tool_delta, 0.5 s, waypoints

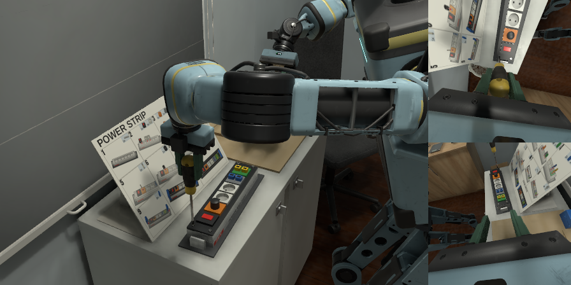R 161 504 1186, -37 62 -70, -89 0 46, 46. L -69 538 779, 0 100 1, 88 1 -47, 33. Base. Camera 753, -1 51 86, 100 2 0

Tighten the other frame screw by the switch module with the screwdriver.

R501500500 L500501502498500622467 B500500500
